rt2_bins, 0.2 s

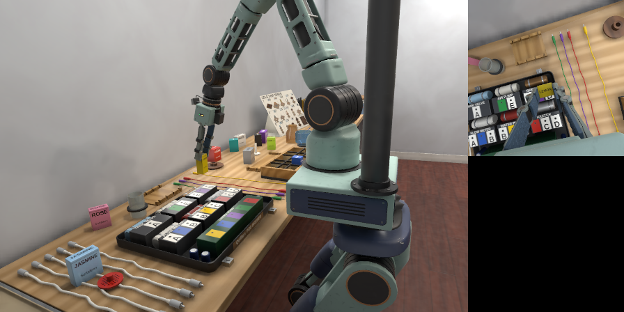R 505 -109 939, 30 0 -95, -2 -100 0, 33. Base. Camera -122 798 1235, 46 -84 -28, -88 -46 -7

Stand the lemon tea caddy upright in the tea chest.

0 104 89 128 127 127 126 205 128 128 128
